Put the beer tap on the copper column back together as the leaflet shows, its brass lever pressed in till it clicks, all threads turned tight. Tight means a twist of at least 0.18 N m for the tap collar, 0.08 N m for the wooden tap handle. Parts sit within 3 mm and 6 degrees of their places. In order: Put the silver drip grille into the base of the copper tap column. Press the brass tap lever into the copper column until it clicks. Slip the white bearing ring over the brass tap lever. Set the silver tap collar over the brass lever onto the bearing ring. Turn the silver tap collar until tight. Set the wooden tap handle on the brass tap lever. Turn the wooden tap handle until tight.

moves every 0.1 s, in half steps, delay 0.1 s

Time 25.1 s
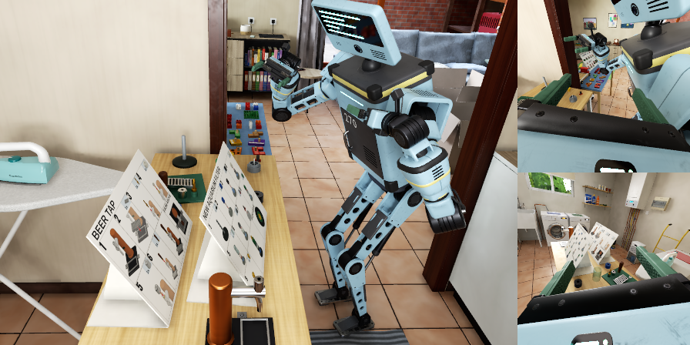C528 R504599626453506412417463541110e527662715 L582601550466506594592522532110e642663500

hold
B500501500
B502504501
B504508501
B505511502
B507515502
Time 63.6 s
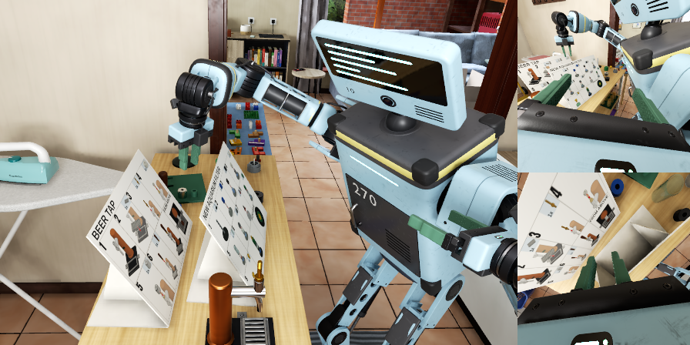C528 R452625491486598514563498578029e488583556 L581601404448506585584522550110e649663366

R452528597506512508500
R453530595506512508500e509520557
R453534595507512506500e512518553
R451534592505512505500
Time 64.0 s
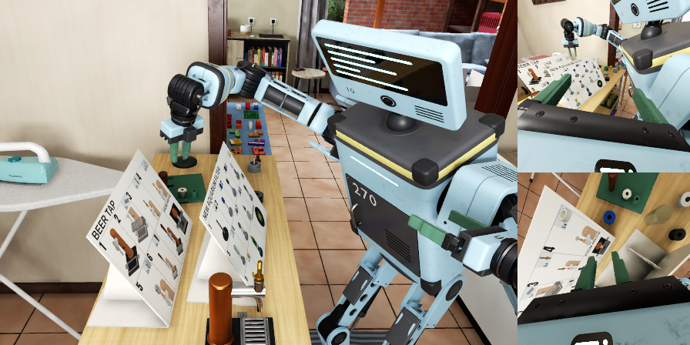C528 R440632515482596520571499570029e490588569 L582601404448506585584522550110e649663367

R451536592504514507500
R454540591506514508500
R454544591506512508500
R455548587505508505500
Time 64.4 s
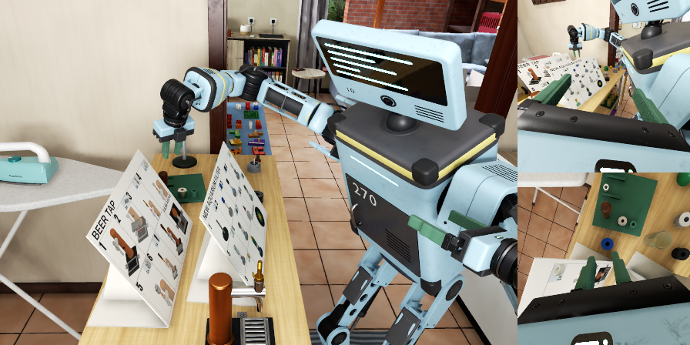C528 R431640533480595525577500563029e492594578 L581601404448506585584522550110e649663367

R456552585
R457560581e508524523
R458564576e505522518
R460568570e502524509
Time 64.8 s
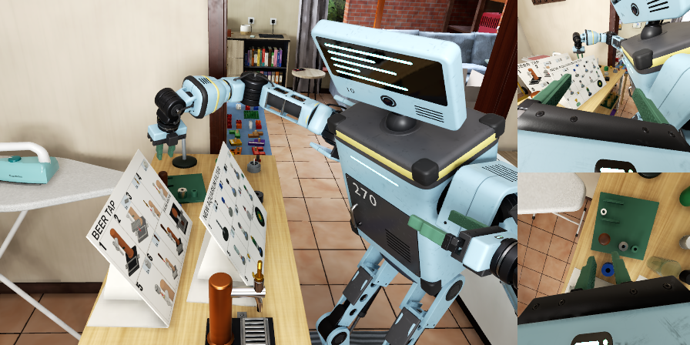C528 R420654554479594527579500561029e494600583 L581601404448506585584522550110e649663366

R463576566
R464582563
R465580559
R467572551
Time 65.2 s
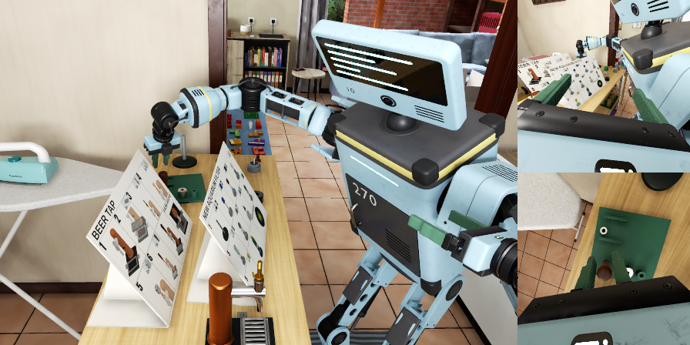C528 R412669567479594527579500561029e493607583 L581601404448506585584522550110e649663366

R472562540
R482548528
R487532515
R495516505
